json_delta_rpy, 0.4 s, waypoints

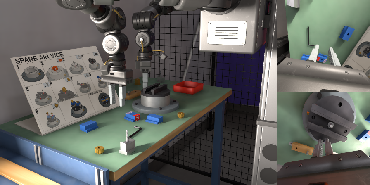R 440 -36 93, 1 0 -100, -49 87 0, 10. L 395 270 107, 1 0 -100, 99 -10 1, 32. Base. Camera -156 1120 427, 46 -84 -27, -88 -47 -2

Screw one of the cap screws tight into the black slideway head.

{"right": {"position": {"x": -0.4, "y": -0.7, "z": -0.1}, "rotation": {"roll": 0.0, "pitch": 0.0, "yaw": 0.1}, "grip": 0.23}, "left": {"position": {"x": 0.3, "y": -0.1, "z": -0.2}}}
